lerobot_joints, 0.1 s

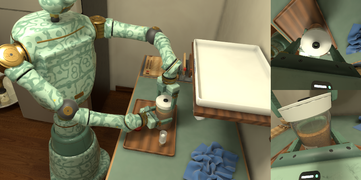R joints 48 -13 -62 39 -46 25 -117, 535 236 944, 36 92 -13, 93 -37 -2, 92. L joints 89 39 -88 84 121 -107 -27, 533 231 1033, 0 -1 -100, 96 -27 0, 95. Torso joints 394. Base. Camera 959 -556 1761, -49 63 -60, 77 64 4
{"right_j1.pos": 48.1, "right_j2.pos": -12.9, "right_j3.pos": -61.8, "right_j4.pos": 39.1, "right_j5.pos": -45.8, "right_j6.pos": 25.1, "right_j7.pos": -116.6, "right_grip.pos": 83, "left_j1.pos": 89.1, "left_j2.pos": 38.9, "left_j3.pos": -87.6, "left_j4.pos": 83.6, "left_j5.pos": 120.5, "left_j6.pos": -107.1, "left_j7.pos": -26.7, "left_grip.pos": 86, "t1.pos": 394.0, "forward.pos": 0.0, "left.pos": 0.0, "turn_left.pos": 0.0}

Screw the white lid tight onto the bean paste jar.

{"right_j1.pos": 48.2, "right_j2.pos": -13.1, "right_j3.pos": -61.9, "right_j4.pos": 38.8, "right_j5.pos": -45.9, "right_j6.pos": 25.7, "right_j7.pos": -116.7, "right_grip.pos": 75, "left_j1.pos": 86.1, "left_j2.pos": 39.1, "left_j3.pos": -83.0, "left_j4.pos": 83.9, "left_j5.pos": 118.7, "left_j6.pos": -110.0, "left_j7.pos": -52.6, "left_grip.pos": 77, "t1.pos": 393.9, "forward.pos": 0.0, "left.pos": -0.1, "turn_left.pos": 0.0}
